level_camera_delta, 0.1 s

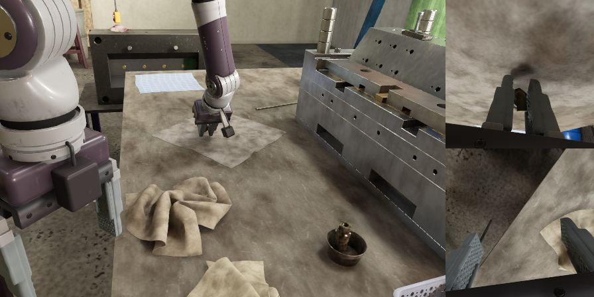R -148 262 259, 0 100 0, 53 0 85, 94. L -33 411 888, -19 82 54, -95 -2 -31, 18. Camera 1198, 2 47 88, 100 -4 0

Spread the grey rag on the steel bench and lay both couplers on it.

R500500500500500500500 L500502500500500500482
